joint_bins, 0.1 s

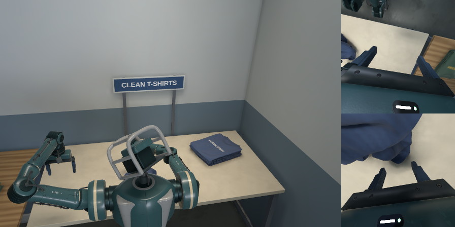R joints 87 -3 -95 44 -91 83 -129, 585 18 862, 6 0 -100, 5 100 1, 70. L joints 29 125 -5 117 130 -98 19, 266 400 1126, 0 0 -100, 0 100 0, 110. Torso joints 337. Base. Camera -892 84 2045, 87 -19 -46, -19 -98 3

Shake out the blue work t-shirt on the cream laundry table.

126 128 127 127 127 126 127 161 128 128 128 128 128 128 128 255 128 128 128 128
